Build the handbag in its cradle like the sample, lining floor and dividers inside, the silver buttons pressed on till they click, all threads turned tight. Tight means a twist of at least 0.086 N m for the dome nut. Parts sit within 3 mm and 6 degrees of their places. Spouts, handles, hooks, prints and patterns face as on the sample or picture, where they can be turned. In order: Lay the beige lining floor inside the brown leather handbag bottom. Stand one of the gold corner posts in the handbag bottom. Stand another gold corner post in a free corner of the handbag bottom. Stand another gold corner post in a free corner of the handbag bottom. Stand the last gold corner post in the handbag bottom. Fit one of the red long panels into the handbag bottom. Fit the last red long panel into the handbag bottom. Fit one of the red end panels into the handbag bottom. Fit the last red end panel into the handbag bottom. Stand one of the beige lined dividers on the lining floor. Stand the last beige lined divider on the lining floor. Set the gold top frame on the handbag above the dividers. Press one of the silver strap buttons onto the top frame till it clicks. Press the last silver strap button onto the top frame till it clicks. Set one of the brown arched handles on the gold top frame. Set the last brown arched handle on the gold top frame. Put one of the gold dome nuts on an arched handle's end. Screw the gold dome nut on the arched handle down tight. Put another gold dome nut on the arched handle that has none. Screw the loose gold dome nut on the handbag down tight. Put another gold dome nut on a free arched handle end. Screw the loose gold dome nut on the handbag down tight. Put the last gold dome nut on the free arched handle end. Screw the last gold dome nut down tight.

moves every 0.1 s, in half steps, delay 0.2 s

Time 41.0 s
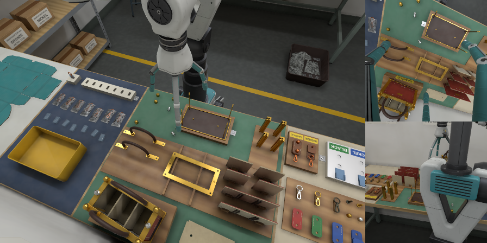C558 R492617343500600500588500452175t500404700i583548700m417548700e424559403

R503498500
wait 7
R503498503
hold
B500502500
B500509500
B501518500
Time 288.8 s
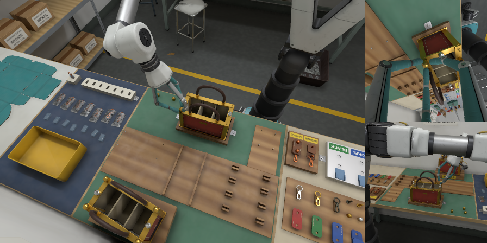C558 R492650358538591486586470542018t500484699i513508698m487508698e471568456

R503498500442360522500m500499500
R503498500442358522500m499500501
R504498501440358521500t500499500i501501501m498500501
R504496501440358521500i502501501m498501501
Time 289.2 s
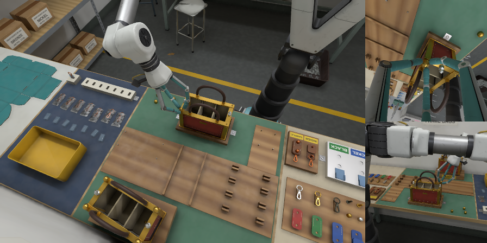C558 R492650358538591486522505597018t500484699i513508698m487508698e471568456

R504498501440358521500
R503498500439358523500
R501498501440358521500
R501498501440358521500e500498503
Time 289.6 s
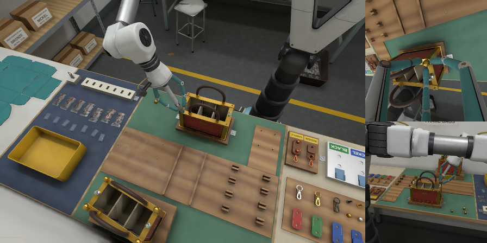C558 R492650358538591486446534577021t500483699i514509699m486508699e471569456

R503498503442360522500
R504498501446374521500t500501500i498499500m502499500
R504496501476446508500t500504500i497498500m503498500
R503498500513530495500i497498500m503498500
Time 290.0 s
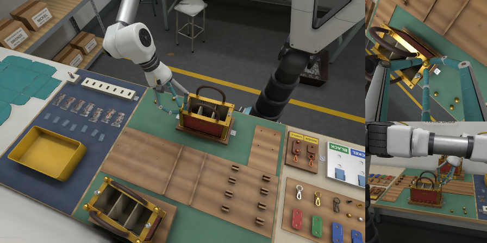C558 R492650358538591486408539506020t500483699i514508699m486508699e471569456

R503496500542600484500t500500501i500499500m499500500
R503498500556632481500t500502499i495497498m504498498
R503498500560642479500t500505498i493496497m507496497
R503498503560644479500t500507497i491495497m509495497
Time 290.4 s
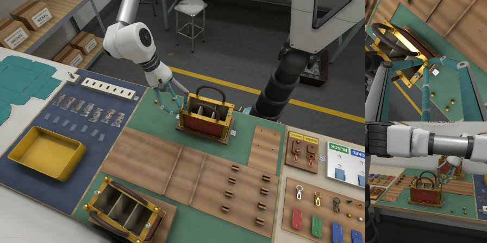C558 R492650358538591486413541527016t500485700i512507699m488507699e471569456

R501498501561644477500t500507498i490496497e499494499
R501498501561644477500t500507498m508495497
R501498501561644477500m508494497
R503498500560646479500i491498498
